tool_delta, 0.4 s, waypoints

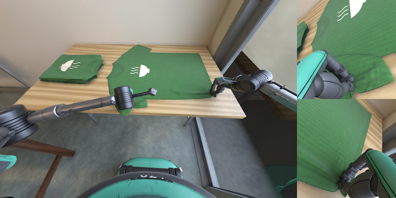R 367 445 361, 0 100 0, 5 0 100, 0, tips 17 38 125, 21 52 126, 9 51 126, -12 47 122, -28 49 109. L -94 445 289, 0 100 0, 28 0 -96, 0, tips 14 -41 125, 22 -52 126, 5 -53 126, -12 -47 122, -28 -49 110. Base. Head 3 46. Camera 1261, -1 81 58, 100 1 0

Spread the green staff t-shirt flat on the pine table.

R500499504t505545473i497473486m496487493r500501500l500500500 L500500500500500500500t507456473i497527486m500513493r500499500l500499500 B501500500
